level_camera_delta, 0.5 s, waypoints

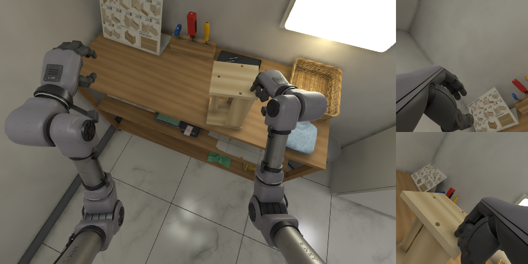R 207 512 398, -15 92 35, -20 -38 90, 0, tips 21 44 80, 21 51 126, 5 44 74, -11 40 66, -27 37 59. L -293 358 361, -4 67 74, -9 74 -67, 36, tips 15 -21 124, 23 -72 125, 5 -73 125, -13 -72 122, -34 -74 110. Base. Head 0 66. Camera 1571, 0 91 41, 100 0 0

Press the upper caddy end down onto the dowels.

R498528494495500499500t501501500i499489496m500500500r500500500l500500500 L499501497500500500499t500500500i500500500m500499499r500500500l500500500 B500500500
